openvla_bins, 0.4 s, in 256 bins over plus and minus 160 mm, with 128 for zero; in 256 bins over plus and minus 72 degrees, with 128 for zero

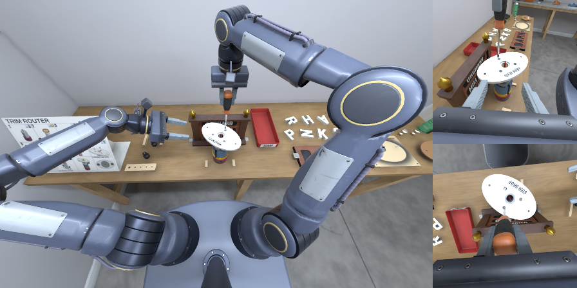R 40 -156 528, 0 55 84, -100 2 -1, 29. L -125 -54 562, 86 9 51, 23 81 -53, 60. Base. Head -3 56. Camera 728, 0 -55 -83

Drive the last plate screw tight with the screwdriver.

128 129 127 128 84 62 0 128 128 128 128 128 128 140 128 128 128 128 128
